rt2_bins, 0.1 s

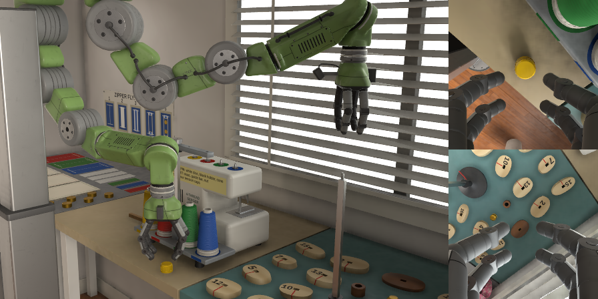R 465 -588 391, 0 0 -100, 66 75 0, 30, tips 19 -23 147, 18 23 146, -18 23 146, -18 -23 146. L 160 -265 60, 0 -1 -100, 70 -71 1, 43, tips 18 30 146, 18 -29 147, -18 -29 147, -18 29 146. Base. Camera -578 -1281 606, 66 72 -22, 73 -68 1

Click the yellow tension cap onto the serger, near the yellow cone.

0 128 128 128 128 128 128 195 128 128 128 128 128 128 128 128 128 128 128 128 128 128 128 127 129 127 168 128 128 128 128 128 128 128 128 128 128 128 128 128 128 128
